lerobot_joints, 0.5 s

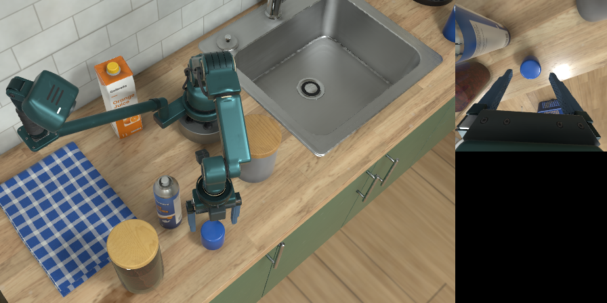R joints 30 34 80 0 66 -1, 269 -198 90, 0 0 -100, 48 88 0, 80. Camera 618 -507 1133, -38 37 -85, 65 76 3
{"j1.pos": 29.5, "j2.pos": 34.2, "j3.pos": 80.0, "j4.pos": 0.1, "j5.pos": 66.0, "j6.pos": -1.1, "grip.pos": 100}

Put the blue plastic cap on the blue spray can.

{"j1.pos": 29.5, "j2.pos": 36.0, "j3.pos": 83.2, "j4.pos": 0.0, "j5.pos": 60.6, "j6.pos": -1.0, "grip.pos": 100}
